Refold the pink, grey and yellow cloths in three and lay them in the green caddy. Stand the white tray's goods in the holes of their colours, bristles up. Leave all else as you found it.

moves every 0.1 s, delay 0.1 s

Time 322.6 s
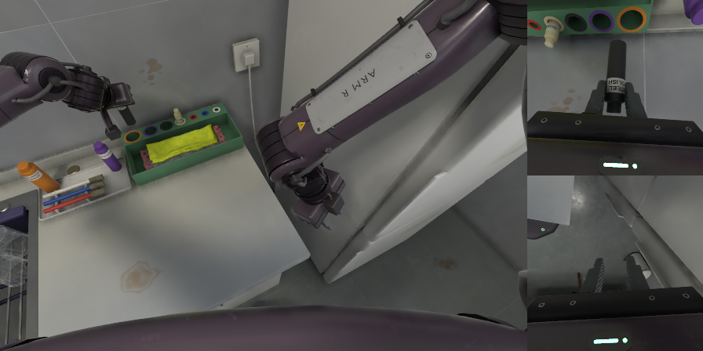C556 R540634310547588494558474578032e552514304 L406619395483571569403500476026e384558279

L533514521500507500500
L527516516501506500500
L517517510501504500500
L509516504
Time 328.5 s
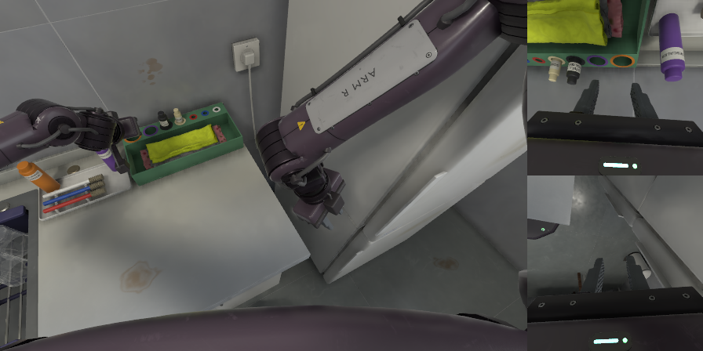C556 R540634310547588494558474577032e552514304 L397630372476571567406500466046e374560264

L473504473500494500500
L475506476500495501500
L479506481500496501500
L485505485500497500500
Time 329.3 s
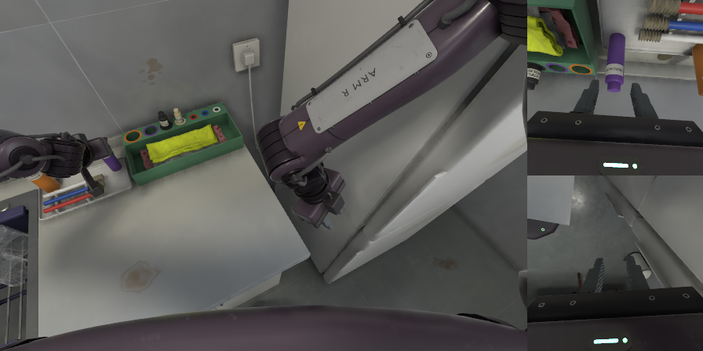C556 R540634310547588494558474577032e552514304 L386634361471571565409500459046e370558252

L499502502
L498506505
L497509508
L496511511
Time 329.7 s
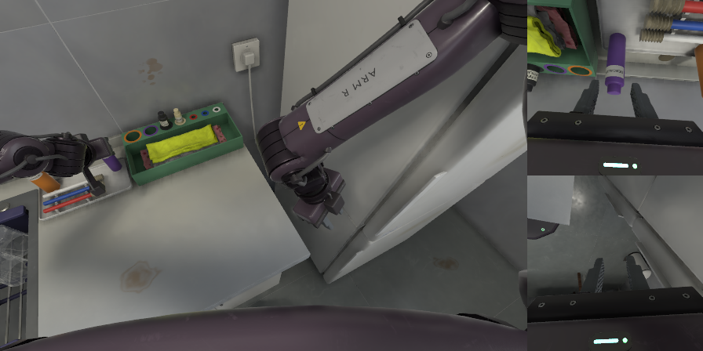C556 R540634310547588494558474577032e552514304 L384636364471571565409500459046e371559254

L496513512
L495512511
L496509509500499500500
L498506506
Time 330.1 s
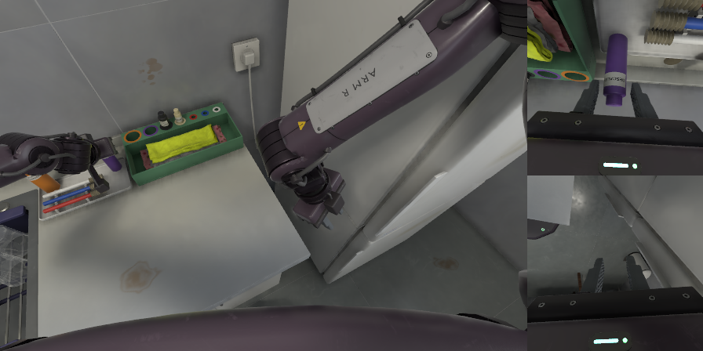C556 R540634310547588494558474578032e552514304 L382642369470571564409500458046e373562259

L500503503
L501500500
hold
L501498499500500501493
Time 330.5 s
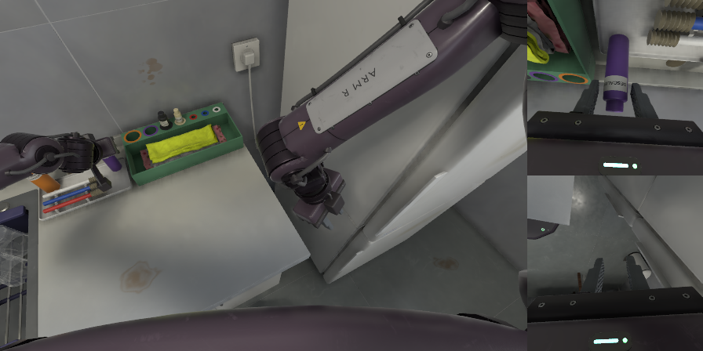C556 R540634310547588494558474577032e552514304 L382643370470571564409500458046e373562260

hold
L501499499
hold
hold
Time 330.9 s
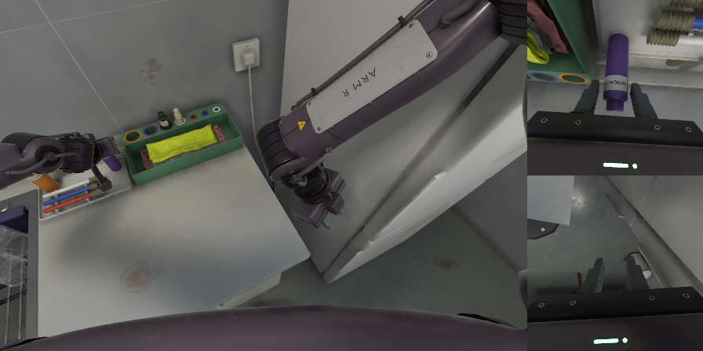C556 R540634310547588494558474577032e552514304 L382643370470571564409499458039e373563260

L501499499500500500493
hold
L501499499500500500493
hold
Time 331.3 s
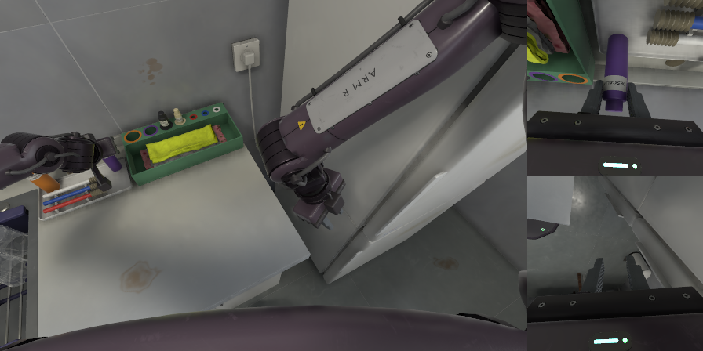C556 R540634310547588494558474577032e552514304 L382643370470571564409499458033e373563260

L501499499500500500493
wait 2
L501491499
L501482499e498493499
L501473499e497490498
L502469500500501500500e498492498
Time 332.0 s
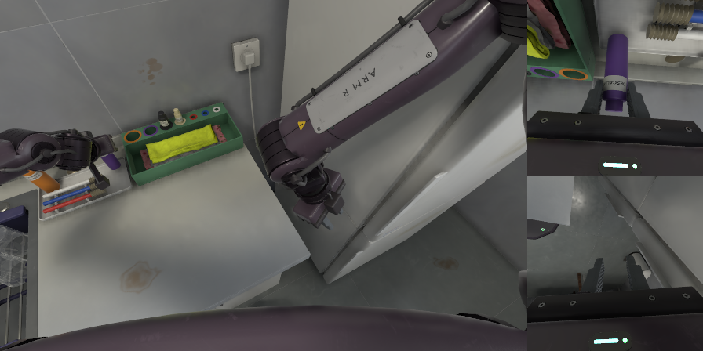C556 R540634310547588494558474578032e552514304 L382637370470571564409500458033e373560259

L506466504500503500500e499493500
L512466509500505500500e501494505
L517474516500507500500e504497512
L522485522500508500500e507500519
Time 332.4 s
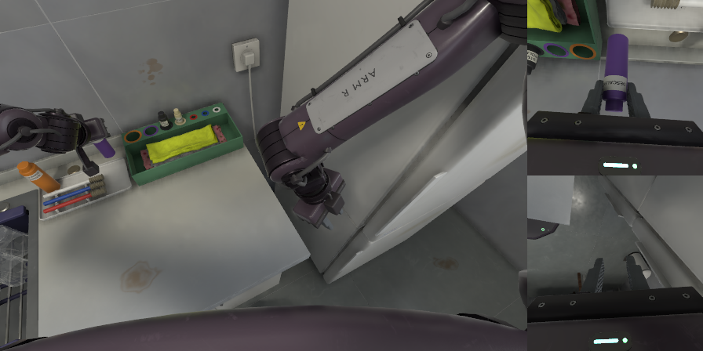C556 R540634310547588494558474577032e552514304 L386624375475571566406500465033e373557260

L526492527501508500500e511501525
L528496529501509500500e514504527
L528497530500509500500
L527499529500508500500
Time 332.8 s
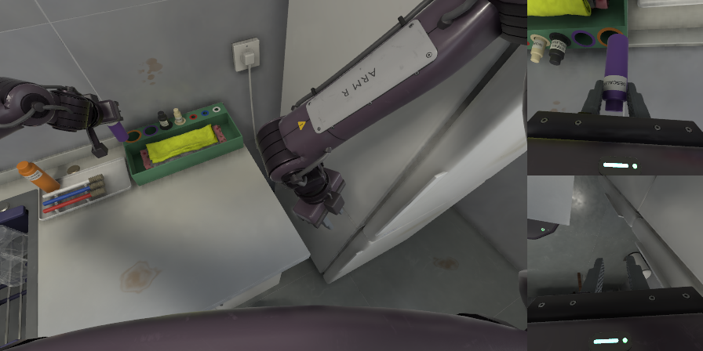C556 R540634310547588494558474578032e552514304 L396622386483571569403500476033e378558270

L525502526501507500500
L521506522501506501500
L514510513500504501500
L507511505500502500500
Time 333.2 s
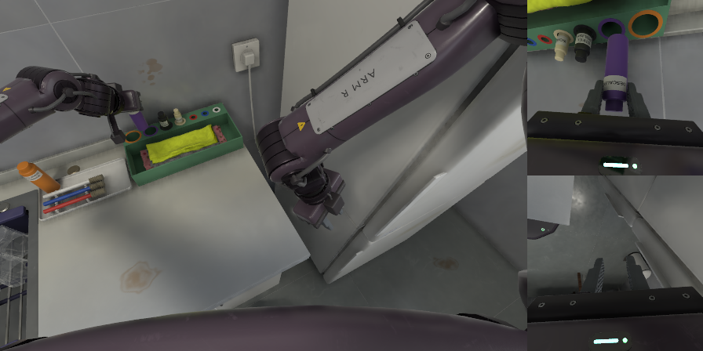C556 R540635310547588494558474578032e552514304 L406625397490571570401500486033e384561279

L503507500
hold
hold
hold
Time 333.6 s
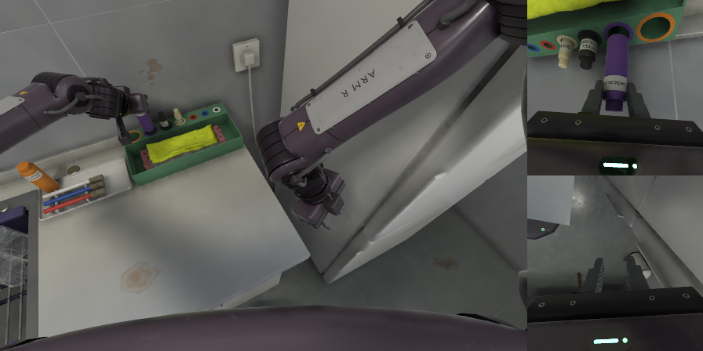C556 R540634310547588494558474578032e552514304 L407628398491571570401500487033e385562279

hold
L501500499
L501502499
L501504499
L501504499
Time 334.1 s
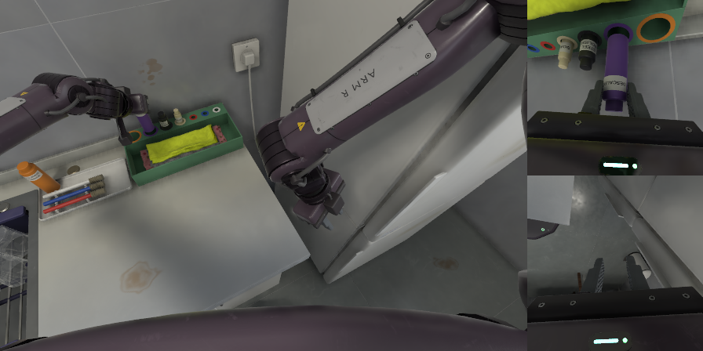C556 R540635310547588494558474577032e552514304 L407629398491571570401500487033e385563280

L502504499
L502504499
L501504498
L501504498
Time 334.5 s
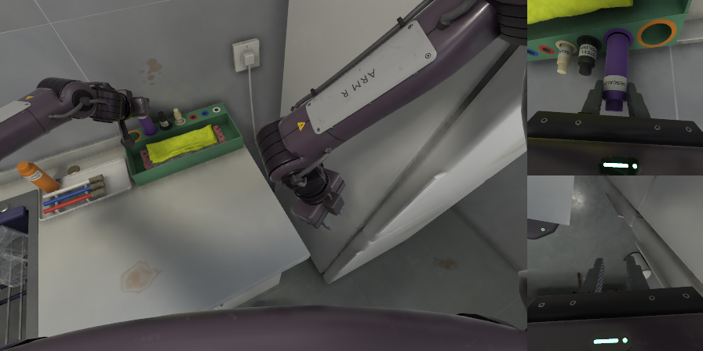C556 R540635310547588494558474577032e552514304 L407631398491571570401500487033e385564280

L501504499
L502504499
L501504499
L501504499
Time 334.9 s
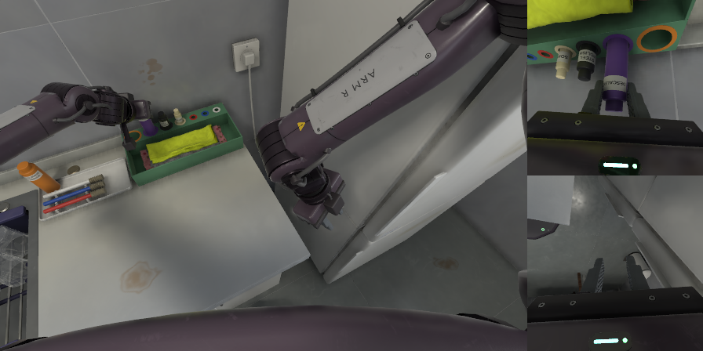C556 R540635310547588494558474577032e552514304 L407634398491571570401500487033e386565280

L501504498
L501504498e503500504
L500504499e503499504
L501503499
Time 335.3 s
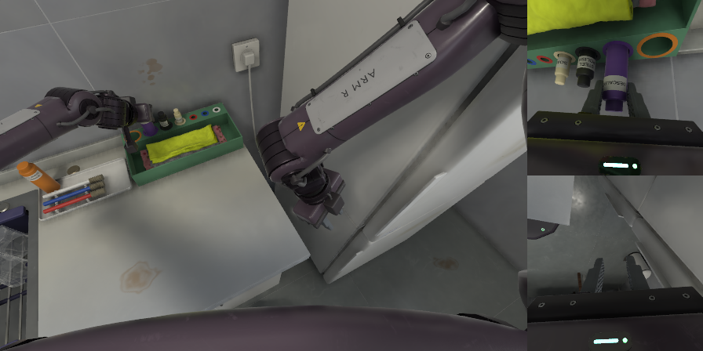C556 R540634310547588494558474577032e552514303 L407636398491571570401500487033e386564281

L501504498
L501504499
L501504499
L501504499
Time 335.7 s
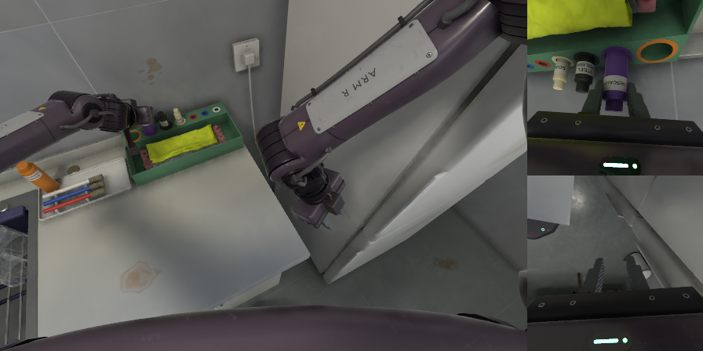C556 R540634310547588494558474577032e552514303 L407639398491571570401500487033e387565281

L501504499
L502504499
L502504498
L501504498
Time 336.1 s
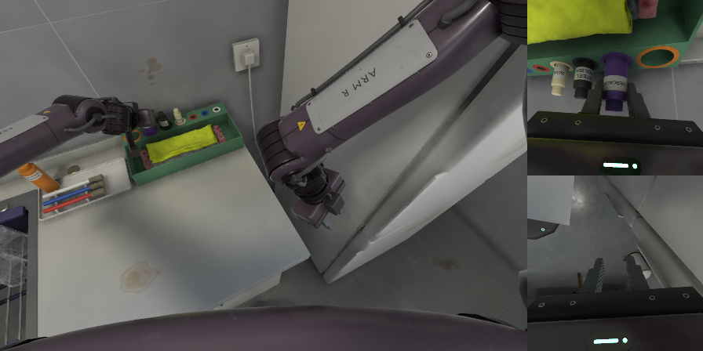C556 R540634310547588494558474577032e552514303 L407641398491571570401500487033e387566281

L501504499
L501504499
L501502498
L501500498
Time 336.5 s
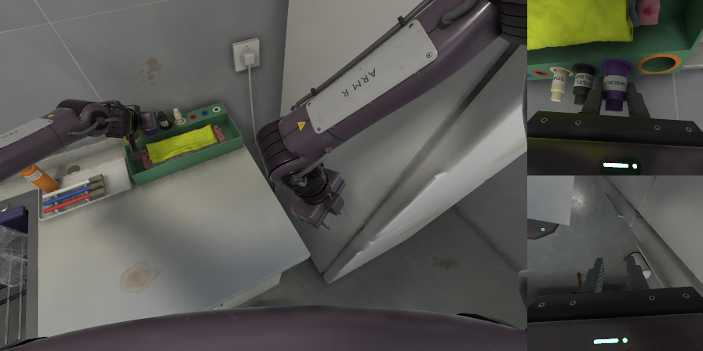C556 R540634310547588494558474577032e552514303 L407643398491570570401500487033e388567281

hold
hold
L500500499500500500510
L500500499500500500508
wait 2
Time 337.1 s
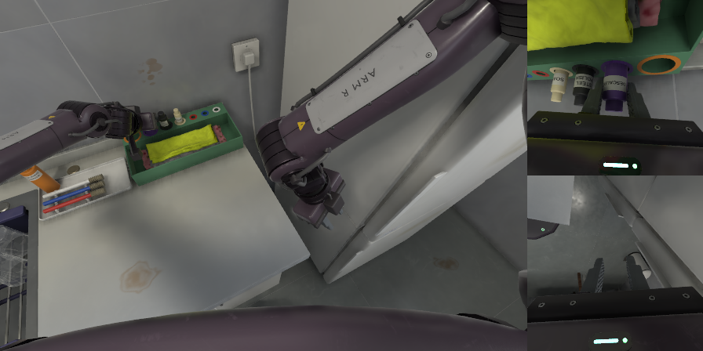C556 R540634310547588494558474577032e552514304 L407643398491570570401500487036e388568281

hold
hold
hold
hold
